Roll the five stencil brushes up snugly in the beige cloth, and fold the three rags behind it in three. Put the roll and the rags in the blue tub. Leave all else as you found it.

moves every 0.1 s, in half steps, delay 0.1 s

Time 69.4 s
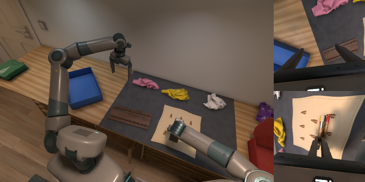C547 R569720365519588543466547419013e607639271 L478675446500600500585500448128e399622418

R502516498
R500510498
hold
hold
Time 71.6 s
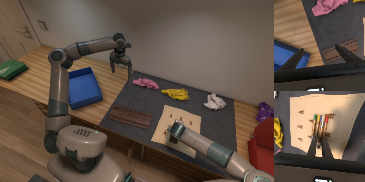C547 R569724364519588543466547419018e609642272 L478675446500600500585500448128e399622418

R496482496 L517506470500522500486
R495472491 L527510453500530500500
R495468487 L535512441500532500493
R495468487 L540514432500534500500
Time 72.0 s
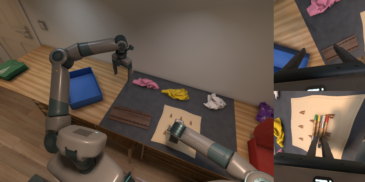C547 R569721364519588543466547419018e608642271 L481677442500600500579500439106e400623418

R496470485500500502503 L544514424500534500493e532494498
R500478480494500503500 L549516419500534500500e539492496
R509486471485500506500 L554518413500534498493e545492495
R518492462481500508500 L558520408500534500500e551496495
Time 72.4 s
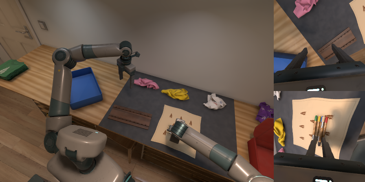C547 R569717361518589542465545418021e608640267 L489679430499600500566501425092e405622418

R525496452479500510504 L561522402498534500493e557496494
R530498447477500510500 L561524398498534500500
R534496443477500510500 L564524396498534498492
R537496442477500510500e502514462 L564524396500534500500
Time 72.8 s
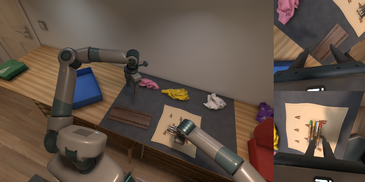C547 R574717354513594531463533413025e608641262 L499683414499600500550501414077e413620416

R539496440477500510505e502514462 L566524395500534500493
R539498440477500510500e502514466 L566526395500532500500
R539496440477500510500 L566526395498532498493
R536496444477500510500e506526479 L563528398498534498500e585502477
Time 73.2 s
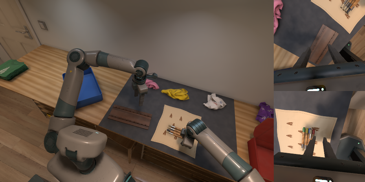C547 R580716345507598518462520410030e609644255 L510687398499600501533501406063e426620414

R534496447477500510504e509532487 L563528402498534498493
R527496453477500510500 L561528404500534500500
R523498458477500508500 L560528408500534500493
R513504469483500506500 L556528412500534500500
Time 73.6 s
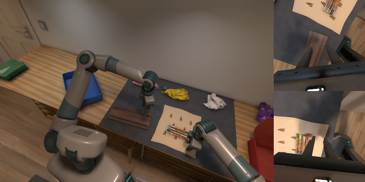C547 R586716336502600506461506408034e610648251 L521692382499600501515501401049e439620410

R506512479 L553530419498534498497
R501520488 L548532429498532498500e571520476
R499524492 L545538437498528498497
R499528494 L543542442500528500500
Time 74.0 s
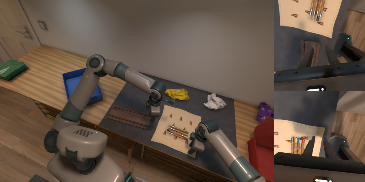C547 R588719333499600500461500408034e610650251 L530697370500600500496500400044e452622406

R499530494 L540546444500526500496
R499528494 L540548446500526500500
R498522496 L540550448500526498497
L537550452500528498500e557536478
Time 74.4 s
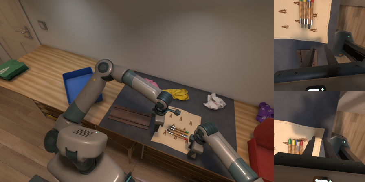C547 R588723332499600500461500408034e611652251 L538705361499600501482500402037e463627402

R496506498 L533550455498528498497e553534478
L528550461498528500500e546534481
L524548468500526500500e542536486
R498498500 L515546477500518498500
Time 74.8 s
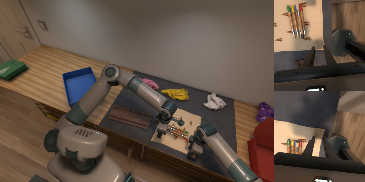C547 R588725332500600500461500408034e611654250 L543713354499600500467500406034e471632398

L507542489
L500540496
L498538500
L496534500500500500500
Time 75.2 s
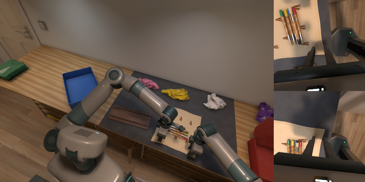C547 R588725332499600500461500408034e611653250 L545721352500600500461500408034e475637398

L496528500
L496518500
hold
hold
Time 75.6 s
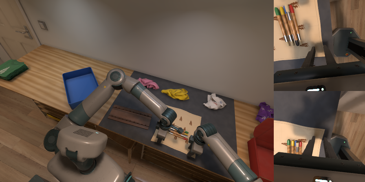C547 R588725332499600500461500408034e611653250 L545725352500600500461500408034e476639399

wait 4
L496496500
hold
hold
hold
R496500500 L496500498
R498504500 L496504498
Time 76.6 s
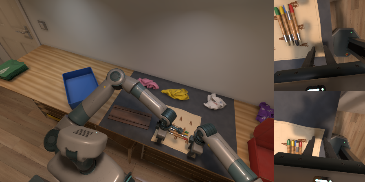C547 R588725332499600500461500408034e611653250 L545725352500600500461500408034e476640399

R498510500 L496508498
R498512500 L498512500
R498514500 L498514500
R496514500 L498514500
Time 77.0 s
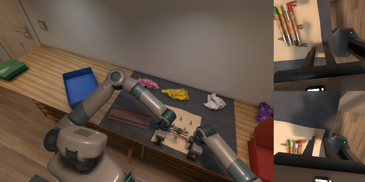C547 R588727332499600500461500408034e611654251 L545727352500600500461500408034e476640399

R496512500 L498512500
R496510498 L498510500
hold
hold
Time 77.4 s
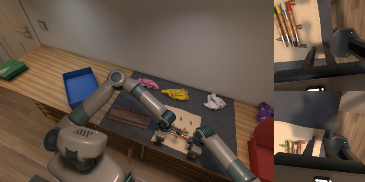C547 R588729332500600500461500408034e612655251 L545729352500600500461500408034e477642399

hold
R500500502500500500494 L498502502500500500494
R500500504500500500488 L500502504500500500490
R501500506 L501502508e500500498
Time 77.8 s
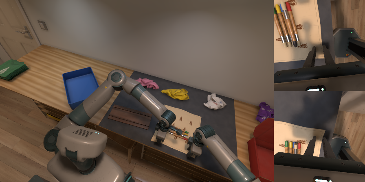C547 R588729332500600501461500408022e612655250 L545729352500600500461500408024e477642399

R501500508498500500494 L501502510500500500491
R503500510 L503502512
R503500510500500500494 L503502512500500500495
R503500510 L503502512
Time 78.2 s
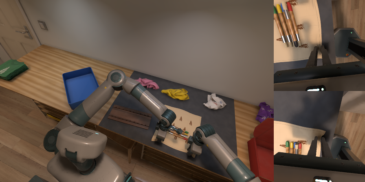C547 R589729333500600500461500408009e612655252 L545729353500600500461500408010e477642399

R501500508500500498495e499490510 L501502512502500498495
R503500508500500498495 L501502512502500498495
R503500510 L501502512
hold
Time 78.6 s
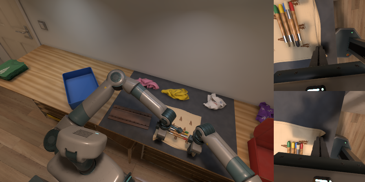C547 R589729334500600500461500408003e612654253 L546729354500600500461500408002e476642400

hold
hold
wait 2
R500492504 L499492506
R501484506 L501484508
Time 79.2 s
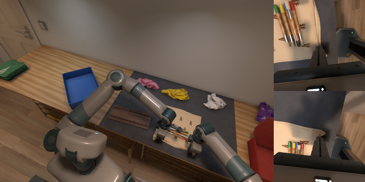C547 R589729335500600500461500408003e612653254 L546729355500600500461500408002e476642400

R501474510 L501474508
R501468510500500500500 L499468506500500500500
R501466510498500502500 L499466506498500502500
R503468510494500503500 L499468508494500503500
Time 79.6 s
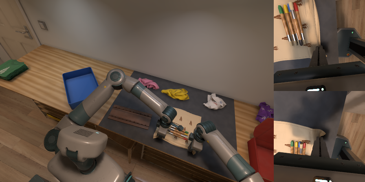C547 R590726337500600500461500408003e611652255 L547726356500600500461500408002e476641400

R503472512492500503500 L501472510492500503500
R503474512492500503500 L503474512492500503500
R503474512492500503500 L503476512491500505500
R505474513492500503500 L504476515491500505500
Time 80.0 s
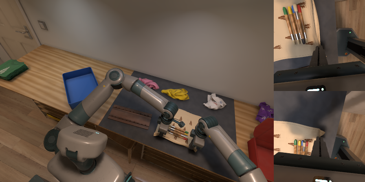C547 R591722338498600496461496408003e611649258 L547721358498600496461496408002e474641401

R504478515487500505500 L504478515489500505500
R506480519487500505500 L506482519487500505500
R508482523485500504500e492476553 L508484523485500504500
R508484523485500504500 L507484525485500506500
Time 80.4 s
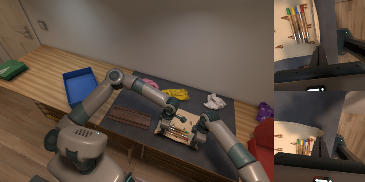C547 R592718341496599490461489409003e610646264 L548718360496599491461490408002e474643402

R510484523485500504500 L507484525485500506500
R508486523485500506500 L508486523487500507500e508522503
R509486525487500507500 L508488523487500505500e506518503
R507488525485500506500 L507490525487500505500
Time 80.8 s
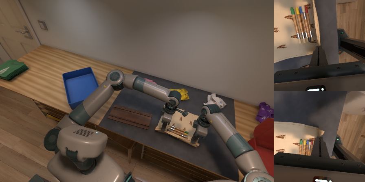C547 R594716345493598482462481410003e609643272 L550716364492598482462481410002e475647404

R509492525485500504500 L507492525485500506500
R507496525485500504500 L507496525485500506500
R509500525483500506500 L509500525483500506500
R510502523483500506500 L509502525483500506500
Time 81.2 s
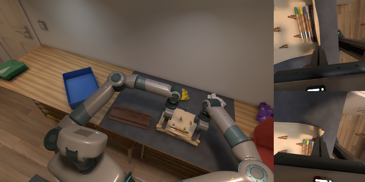C547 R595715349489596474462472412003e607642282 L552715368489596474462472412002e476650404

R508502523483500506500 L507502525483500508500
R508504523483500506500 L508504523483500508500
R506504521485500506500 L506506519485500506500
R506508519487500505500 L504508517487500505500
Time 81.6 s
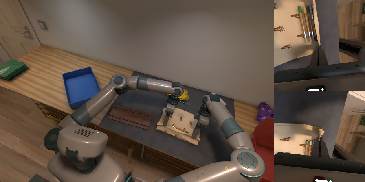C547 R597715353485593465464462415003e606643292 L554715373485593465464462415002e479656404

R504508517487500505500 L504508517489500505500
R504510517489500505500 L504508517489500505500
R502508514489500505500 L502508514489500505500
R503508512490500503500 L501508510489500505500
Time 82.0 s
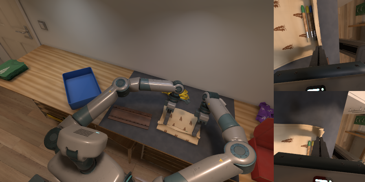C547 R598717356482589458465455418003e604645300 L555717376482589459465455418002e481660403

R501502508492500501500 L499504506
R498500502
hold
hold
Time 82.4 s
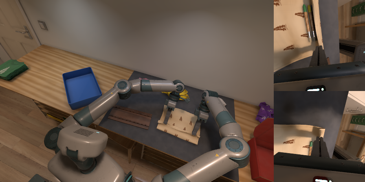C547 R599718358481587454466450420003e603647304 L556718377480587454466450420002e483663402

hold
hold
R500498504 L498498504
R501498506 L499498506
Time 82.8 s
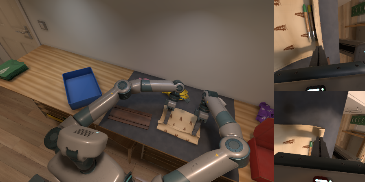C547 R599718358481587454466450420003e603647304 L556718377480587455466450420002e484663402

R501498508 L501498508
R503498510 L501500510
R503498512 L503500512
R504498515e489502525 L502498514
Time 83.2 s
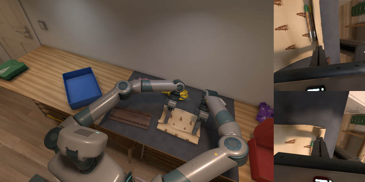C547 R600718359481587454466450420003e602647306 L556718379480587454466450420002e484664401

R504498515 L502498516
R504498517 L502498516
R504498517 L502498516
R504498515 L504498517
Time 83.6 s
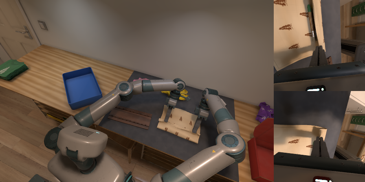C547 R601718362481587454466450420003e601647309 L557718381480587454466450420002e486665399

R504498515 L502498514
R503498512 L503500512
R503498512 L501500512
R501498510500500500500 L501498510
